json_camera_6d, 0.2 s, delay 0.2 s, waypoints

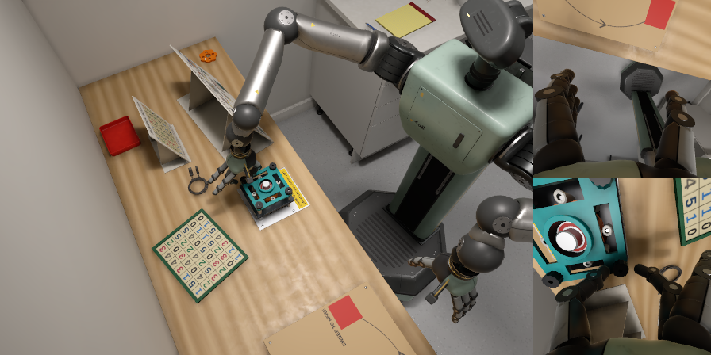R -77 2 1289, -1 53 85, -92 33 -21, 35, tips 0 -27 145, 23 103 129, 0 26 147, -23 103 129. L 403 257 930, 4 51 86, -61 -67 43, 126, tips 0 76 145, 23 -74 147, 0 -74 147, -23 -74 147. Base. Camera 1222, -4 -51 -86
{"right": {"position": [-0.077, 0.002, 1.289], "rotation": [0.392, 0.781, -0.486, -0.920, 0.329, -0.214], "gripper": 0.035, "thumb": [0.000, -0.027, 0.145], "index": [0.023, 0.103, 0.129], "middle": [0.000, 0.026, 0.147], "ring": [-0.023, 0.103, 0.129]}, "left": {"position": [0.403, 0.257, 0.930], "rotation": [-0.795, 0.535, -0.286, -0.605, -0.673, 0.426], "gripper": 0.126, "thumb": [0.000, 0.076, 0.145], "index": [0.023, -0.074, 0.147], "middle": [0.000, -0.074, 0.147], "ring": [-0.023, -0.074, 0.147]}, "base": [0.000, 0.000, 0.000]}

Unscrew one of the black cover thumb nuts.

{"right": {"position": [-0.077, 0.002, 1.289], "rotation": [0.396, 0.780, -0.484, -0.918, 0.331, -0.218], "gripper": 0.019, "thumb": [0.000, -0.021, 0.145], "index": [0.023, 0.104, 0.128], "middle": [0.000, 0.014, 0.147], "ring": [-0.023, 0.104, 0.128]}, "left": {"position": [0.402, 0.258, 0.930], "rotation": [-0.795, 0.536, -0.285, -0.606, -0.670, 0.429], "gripper": 0.126, "thumb": [0.000, 0.076, 0.145], "index": [0.023, -0.074, 0.147], "middle": [0.000, -0.074, 0.147], "ring": [-0.023, -0.074, 0.147]}, "base": [0.000, 0.000, 0.000]}
